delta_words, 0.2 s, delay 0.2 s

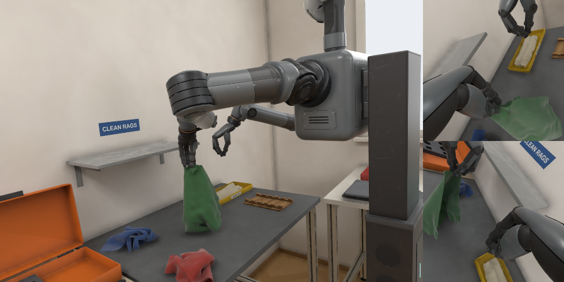R 32 225 1264, 1 100 0, -100 1 3, 0, tips 15 42 123, 24 51 125, 6 52 125, -13 51 121. L -93 225 1092, 0 100 0, 27 0 -96, 0, tips 13 -40 124, 24 -51 125, 6 -53 125, -13 -47 121. Base. Camera 502, -1 13 99, 100 8 0

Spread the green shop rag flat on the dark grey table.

R left 1 up 26 cw 2 open 1t501503499i500500499m500500500r500500500 L left 4 up 23 away 3 cw 1t509467484i498519491m500510495r500499500 B500500500
